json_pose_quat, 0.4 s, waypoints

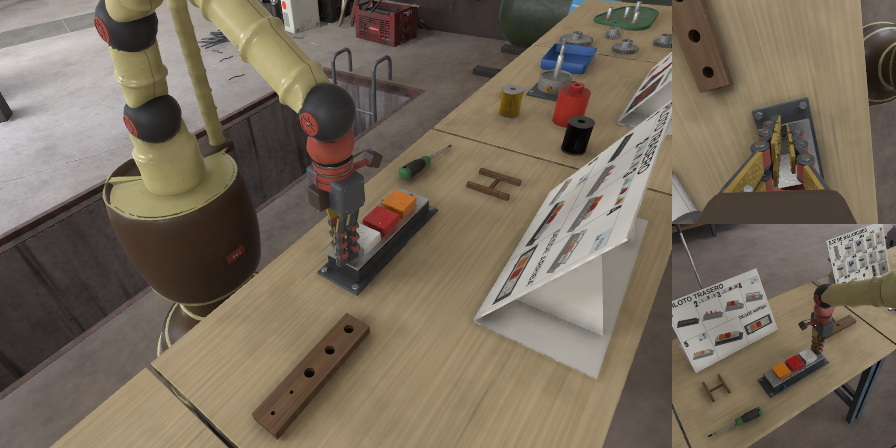R 619 -26 65, 1 0 -100, -98 22 -1, 8. Base. Camera 1005 -461 628, -51 56 -65, 78 62 -8
{"arm": {"position": [0.619, -0.026, 0.065], "rotation": [0.004, -0.626, 0.780, -0.004], "gripper": 0.008}, "base": [0.000, 0.000, 0.000]}

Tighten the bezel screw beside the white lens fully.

{"arm": {"position": [0.617, -0.024, 0.063], "rotation": [0.007, -0.452, 0.892, -0.003], "gripper": 0.000}}
